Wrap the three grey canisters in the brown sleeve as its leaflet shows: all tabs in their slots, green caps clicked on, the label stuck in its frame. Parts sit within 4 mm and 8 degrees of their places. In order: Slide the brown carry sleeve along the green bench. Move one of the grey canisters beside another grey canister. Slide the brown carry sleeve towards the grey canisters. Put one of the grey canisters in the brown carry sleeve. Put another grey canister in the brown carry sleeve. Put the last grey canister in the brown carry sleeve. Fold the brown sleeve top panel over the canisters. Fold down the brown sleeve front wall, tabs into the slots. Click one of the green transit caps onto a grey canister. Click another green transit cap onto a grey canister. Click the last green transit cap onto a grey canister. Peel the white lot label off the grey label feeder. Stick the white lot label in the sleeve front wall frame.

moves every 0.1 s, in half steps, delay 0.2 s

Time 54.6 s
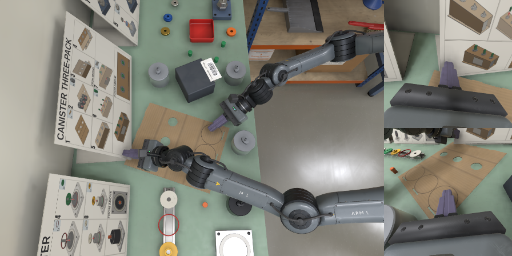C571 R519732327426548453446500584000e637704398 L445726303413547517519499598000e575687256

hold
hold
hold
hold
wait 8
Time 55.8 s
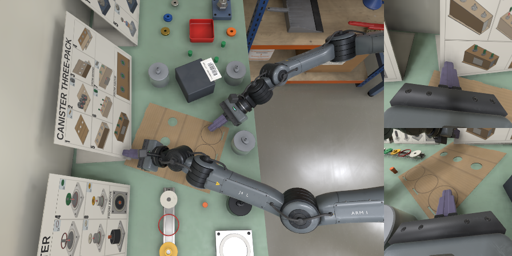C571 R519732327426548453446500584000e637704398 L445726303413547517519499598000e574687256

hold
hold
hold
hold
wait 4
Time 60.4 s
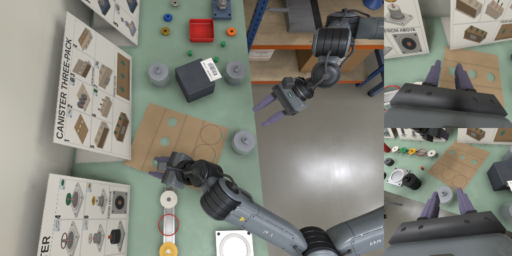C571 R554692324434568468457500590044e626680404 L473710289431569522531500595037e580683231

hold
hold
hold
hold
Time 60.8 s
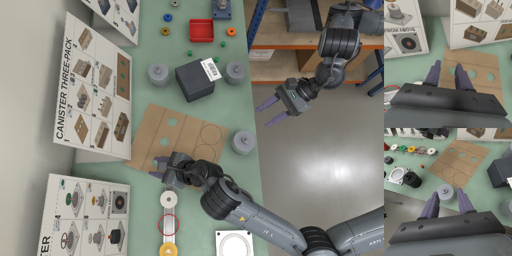C571 R556692324435569469457500590044e625677405 L473711289432569522531500595037e579683231

hold
R500500503 L499500504 B500500501
R501500508500502500500 L499500513 B500500503
R501502514500504500500 L498500520500502500500 B500501506
R501502517500504500500 L498502527500504500500 B500501508
R501500520500504500500e505492518 L495500533500504500500 B500501510
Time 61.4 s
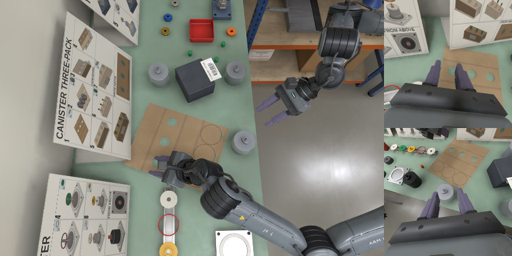C571 R556692324435569469457500590044e624677405 L473711289431569522531500595037e580683231

R500500527500506500500e506486524 L494500543500506500500 B499501513
R502500531500506500500e508488528 L495500549500506500500 B499501515
R505502534501506498500e508488528 L496502553500506500500 B500501517
R504500538501508498500e508486531 L494500559500508500500 B500502519
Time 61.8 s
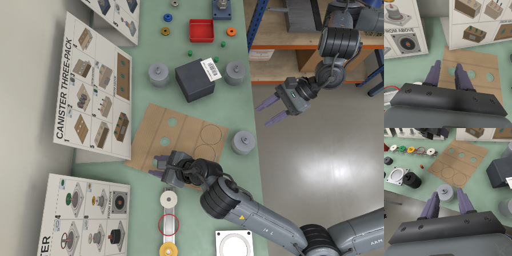C571 R556692324435569469457500591044e622675407 L473711290432570522531500595037e580683232

R501500541500508500500e511486533 L493500566500510500500 B499502520
R503502542500508500500e512488535 L493500568500508500500 B499502521
R506502542500508500500e512486535 L495502570500508500500 B500502522
R503500545500510500500e512484535 L495500573500510500500 B500502523
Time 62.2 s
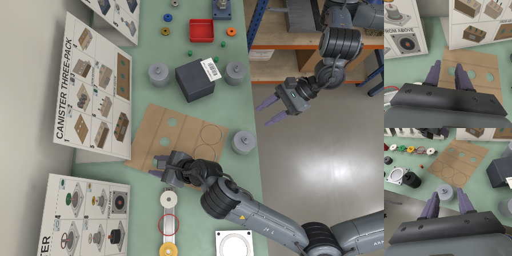C571 R556692324435569469457500590044e619673409 L473710290432569523532500595037e581683233

R502498547500510500500e514484536 L492498573500510500500 B499502523
R505500546500510500500e514484536 L492500573500508500500 B499502523
R506502545500508500500e515486534 L496502571500508500500 B499502523
R504500544500508500500e515486534 L495500570500510500500 B499502522
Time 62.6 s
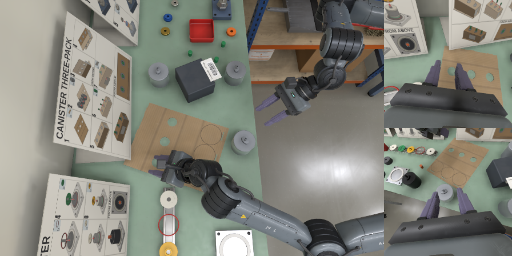C571 R556692324435569469458500591044e614669412 L473711290432570522531500595037e584681236

R503500542500508500500e515486532 L493498566502510501500 B500501521
R503500540500508500500e513488530 L493500563502508501500 B500501520
R501500538500508500500e512488526 L494500561500508500500 B500502519
R504500532500508500500e510488522 L495500554500506500500 B499502517
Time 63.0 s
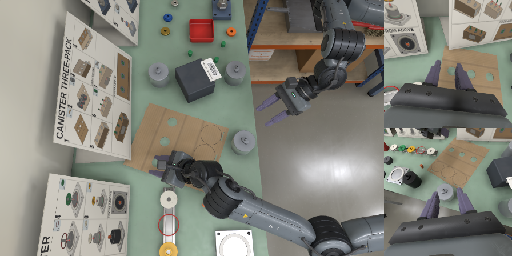C571 R556692324435569469457500590044e612666413 L473711290432569523532500595037e585679237

R502502528501506498500e508490521 L496500544500506500500 B499501515
R503500527501504498500e508492518 L497502540 B500501513
R503500524500504500500e508494518 L497500537500504500500 B500501511
R498498517 L496496526 B500501509
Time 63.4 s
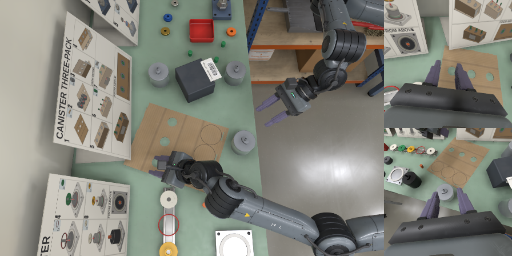C571 R556692324435570469457500590044e609664414 L473711290432569523532500595037e587677239

R499500510500502500500 L498500517500502500500 B500500506
R502502504 B500500503
L500500506
R502500501
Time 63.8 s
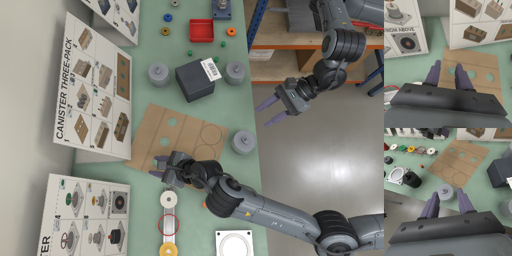C571 R556692324435569469457500590044e608663415 L473711289432569522531500595037e588676241

hold
hold
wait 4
R500506500 L500506500
R500520500e500520500 L500520500e500518500
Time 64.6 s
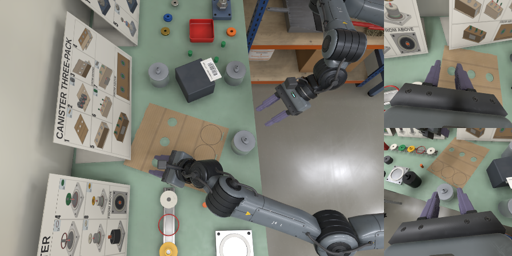C571 R556692324435569469457500590044e608663415 L473711290432569522531500595037e588676241

R500536500e500536500 L500536500e500536500
R503544500e500544500 L501546498e500546500
R500540500e500542500 L502542501e500542500
R500532500e498534499 L500532500e500536500
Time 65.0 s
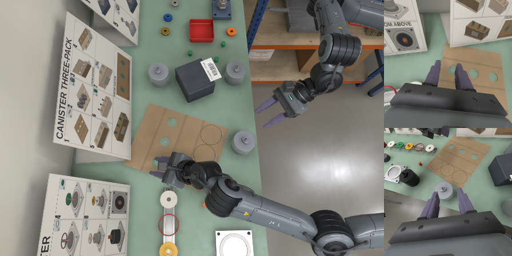C571 R556698324435570469457500590044e608668415 L473716290432570522531500595037e588680241

R500516500
L499502502
hold
hold
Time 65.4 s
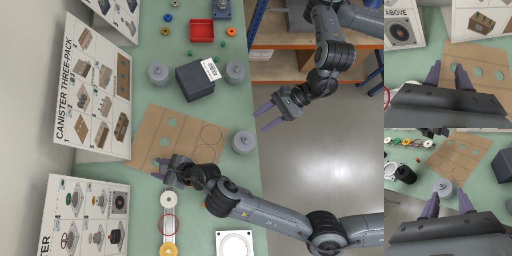C571 R556703324435569469457500590044e608674415 L473722290432569522531500595037e588687241

hold
hold
hold
hold
hold
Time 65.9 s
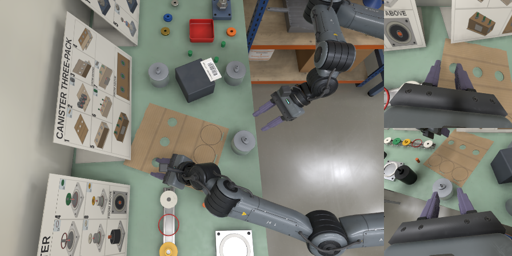C571 R556703324435569469457500590044e608674415 L473722290432569522531500595037e588687241

hold
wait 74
R497502497500498500500 L498502499
R486514477500490500500e499496504 L486518501
R473526458500482500489e497490500 L475534502500502500500
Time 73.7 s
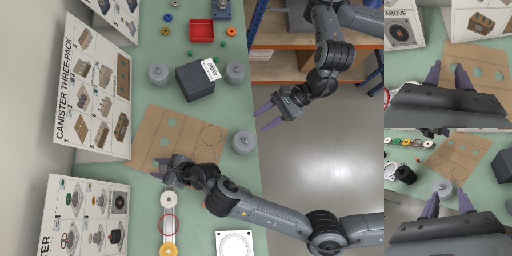C571 R556703324435569469457500590044e608674415 L473722290432569522531500595037e588687241

R463532454500482500500e495504488 L473538500
R460534457500486500480e493520481 L479532500
R468534467e493520483 L487530499
R477528477 L496524499
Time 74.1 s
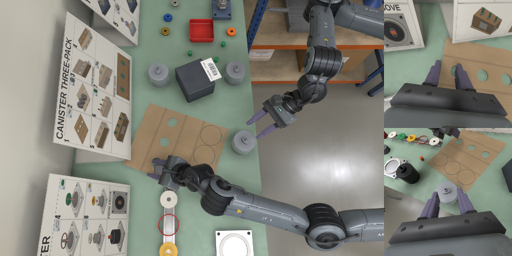C571 R551708317439570463448500586044e607674413 L469728290432570523532500595037e587685246

R488514489 L500512500
R497504497499498502500
L500502500
R500500500500500500476 L500502500500500500463
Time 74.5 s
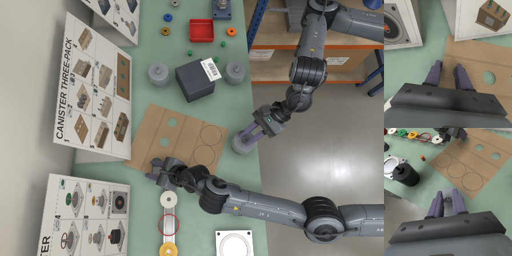C571 R545714312440570461445500584024e605677410 L467733290432569523532500595037e587684250

hold
hold
hold
hold
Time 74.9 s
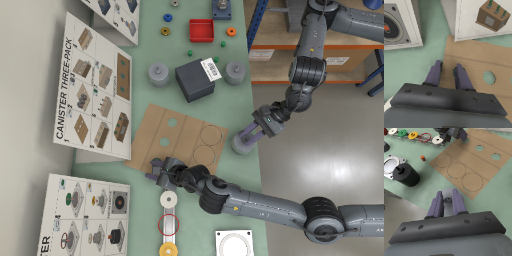C571 R545714312440569461445500584024e606677410 L467733290432569523532500595037e587685249

hold
hold
hold
hold
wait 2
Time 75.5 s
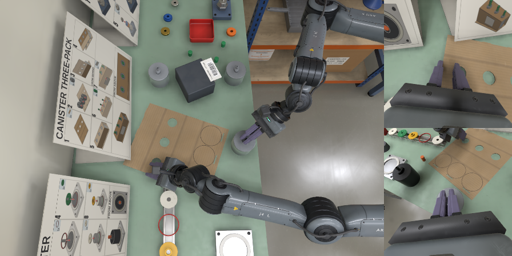C571 R545714312440569461445500584008e606677410 L467733290432569523532500595026e587685249

hold
R501474508
R502450523500498500500
R502460555500494500500
R506486585500490500500 L503502500
R505500600500488500500 L517502505500496500500
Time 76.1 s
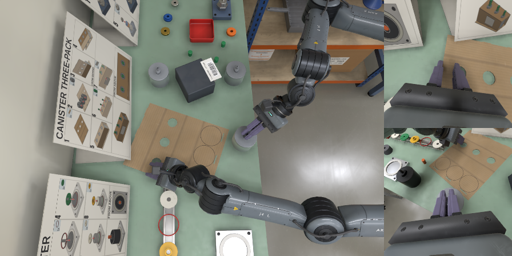C571 R545707315440569460444500583008e606674412 L467733290432569523532500595026e587684250

R505502600498488499500 L532502506500494500500
R507504599498488499500 L541502504500494500500
R506506596500488500500 L543500503500494500500
R504510586502488501500 L541500504501494498500
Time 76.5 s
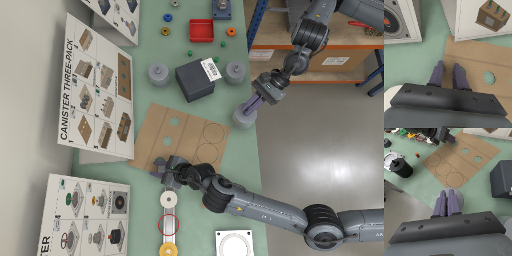C571 R546707337444569455437500578008e618675429 L471733291431569521529500596026e588689245

R503520572500492500500 L537500506501494498500
R501528541500496500500 L537500506500494500500
R501534511500498500522 L534500503500494500500
R500524500 L520500502
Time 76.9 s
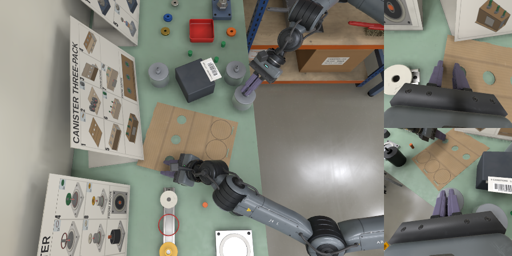C571 R548711355448569451431500573008e633677443 L481733292430569516523500597026e593698236

hold
hold
hold
R500502500 L500500500500500500500
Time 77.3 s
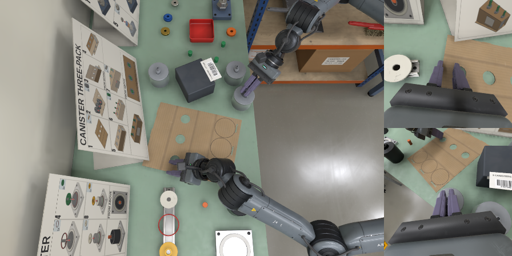C571 R548714355448569450431500573008e634678443 L484733292430569515521500598026e594700235

L500500500
hold
hold
hold
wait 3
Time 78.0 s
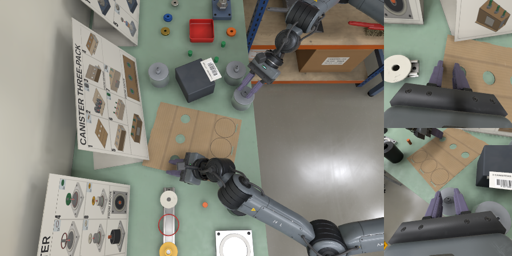C571 R548714355448569451431500573030e634678443 L484733292430569516521500598026e594699235

hold
hold
hold
hold
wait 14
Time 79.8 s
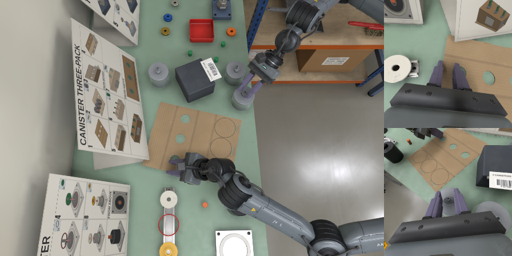C571 R548714355448569451431500573030e634678443 L484733292430569516521499598026e594699235

hold
hold
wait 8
R505472504 L500500500498500499510
R502446504500502500494 L501496498499500502509
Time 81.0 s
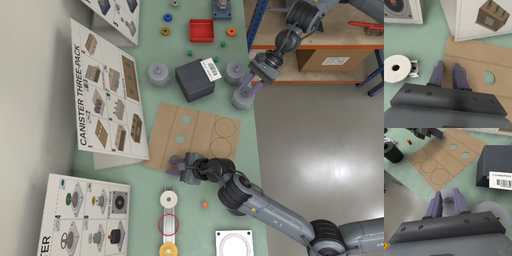C571 R548714355448569451431500573030e634678443 L484733292430569516521499598026e594699235

R472454489501506498500 L506474500499500502500
R440480466503508497489 L507454501500500503490
R419496450503508497500 L474456514502502513500
R417506449503510497483 L441478531504502522484
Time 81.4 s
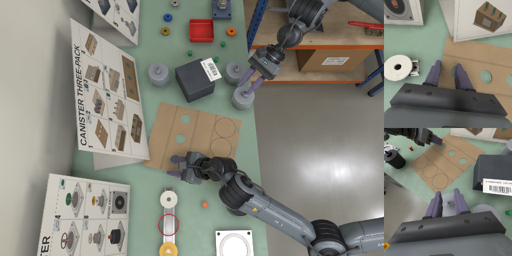C571 R544706354447570452433500575030e630675441 L485729293429569516521500598032e594699235

R417510452503510497500 L428494546506504527500
R419512453503510497496 L428502546508504528492
R417510452503512497500 L440502532506504524500
R417512449504512498492 L457500521503502518500
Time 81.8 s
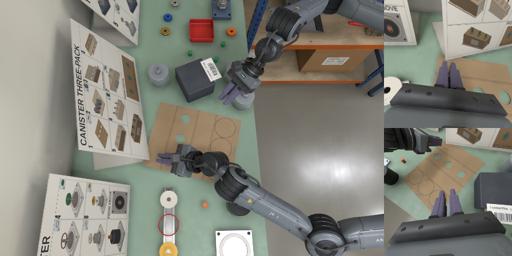C571 R526707343446572457439501579008e615673426 L473725300420557520524500597001e591696239

R417512449504510498500 L477498511
R420516451503510497500 L493502505502500504500
R427530452501508498500
R436548452503506500500
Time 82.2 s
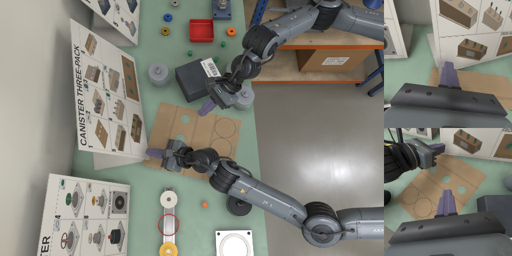C571 R508709332445575463445500583000e603670407 L465725304415548522525500597000e590693247

R448564457
R459568462
R471560472
R480542480
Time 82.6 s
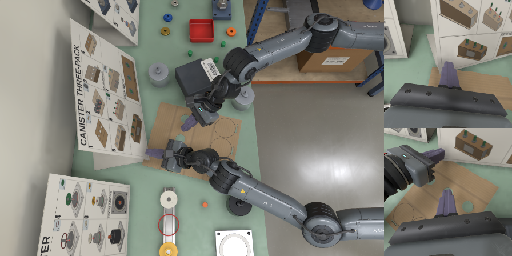C571 R495721322445576466448500585000e597669385 L465725304414547522525500597000e590694247

R489524491
hold
hold
hold
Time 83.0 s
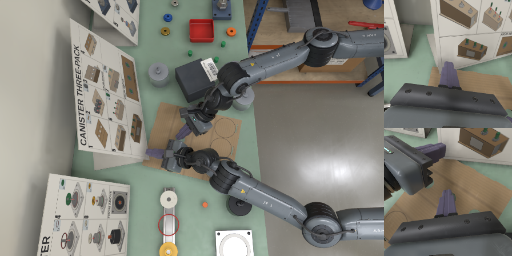C571 R491728318444576466448500585000e597672375 L465725304415547522525500597000e590694247

hold
hold
hold
hold
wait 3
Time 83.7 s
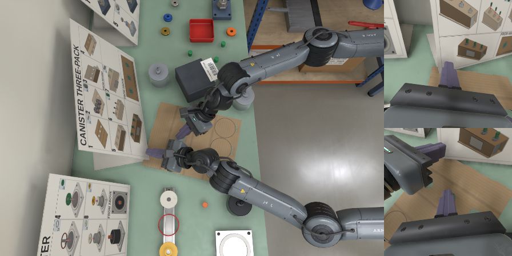C571 R491728318444576466448500585000e597672375 L465725304415547522525500597000e590694247

hold
hold
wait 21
R500516500
R500530500 L499500502
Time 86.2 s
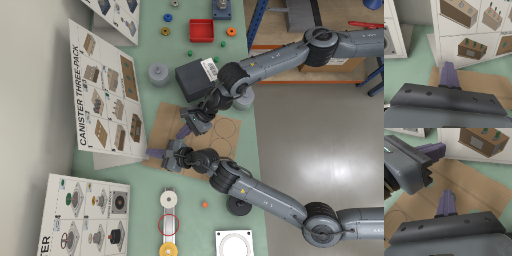C571 R491728318444576466448500585000e597672375 L465725304415547522525500597000e590694247

R503528500 L490504505
R503516503 L485506508
R505508507 L483506507
R508508509 L488504505
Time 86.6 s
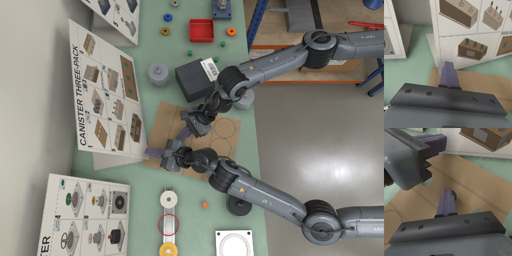C571 R491733318444575466448500585000e597674374 L464726305415547522525500597000e589693248

R511510512 L494506500
R512512513 L501504498
R511516512 L503504497
R511518512 L501506496500500500500
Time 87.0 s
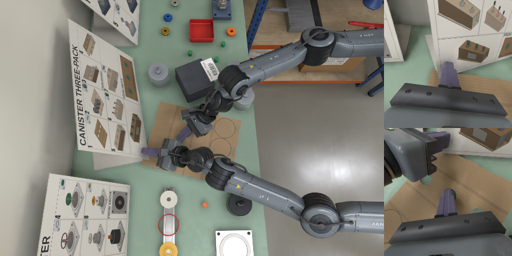C571 R492733319443575465448500585000e597676379 L461726305414547522525500597000e589691253

R512522513 L503506497
R514524515 L504506498
R515528516 L504508498
R517530517 L504508495
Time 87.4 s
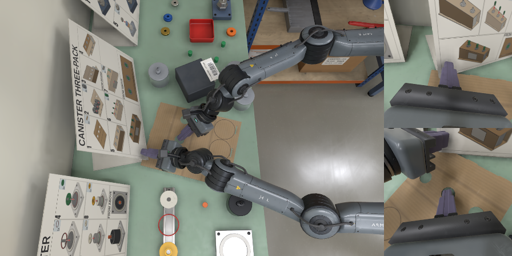C571 R492733319442574465448500585000e598676380 L461726304414547522525500597000e589691253

R517532520 L504508495
R517536520 L505510494
R518538521 L505510494
R520542523 L504510493
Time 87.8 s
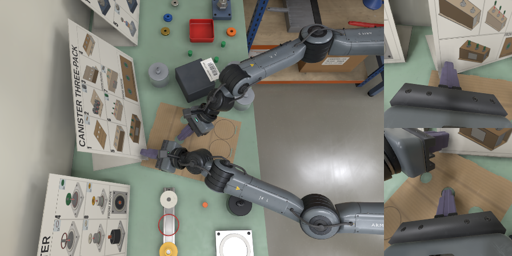C571 R492733319442573464447500585000e598677382 L460727304414546523525500597000e589691252

R520544523 L505512491
R521548524 L504512490
L504512490
L503514487
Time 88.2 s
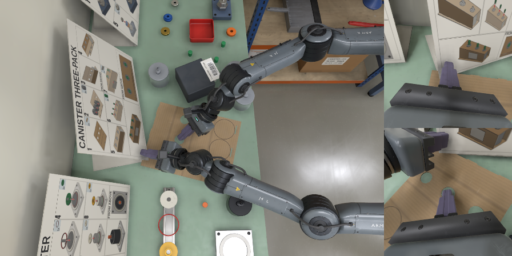C571 R492733319441572463447500585000e598678383 L460727304414546523526500597000e589691252

hold
hold
hold
hold
hold
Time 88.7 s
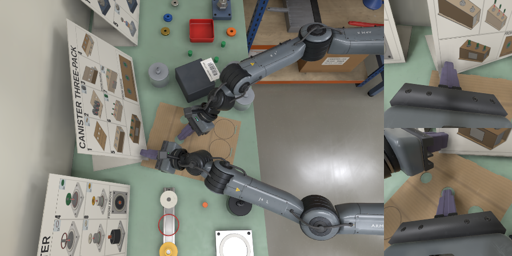C571 R492733319441572463447500585000e598678384 L460727304415546524526499596000e589691252

hold
hold
hold
hold
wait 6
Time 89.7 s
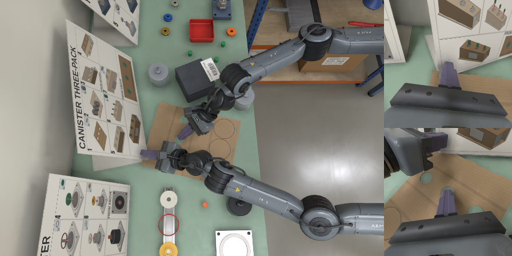C571 R492733319441572463447500585000e598678384 L460727303415546523526499597000e589691252

hold
hold
hold
hold
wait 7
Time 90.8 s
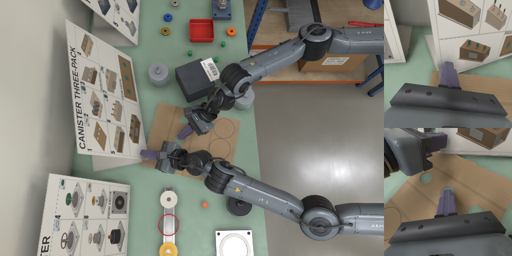C571 R492733319441572463447500585000e598678384 L460727303415546523526500597000e589691252

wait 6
R524550521 L502514489
L502514486
R525552520 L502516486
hold
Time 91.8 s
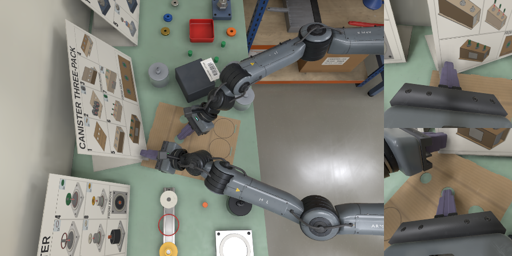C571 R492733320441571463447500585000e598678384 L460727303415546523526499596000e589691251

R527554521508502488500 L502516483
hold
L500518482
R528556519 L502518480
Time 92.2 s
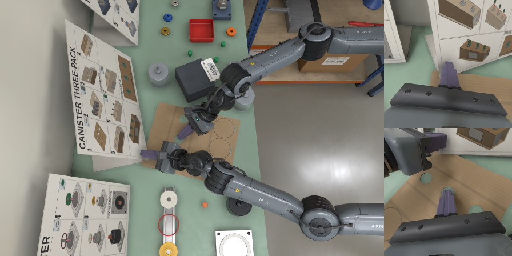C571 R492733320440571463448500585000e598679385 L460727303415546524527499596000e589691251

L500518479
R530558521
L501520477
L500520476
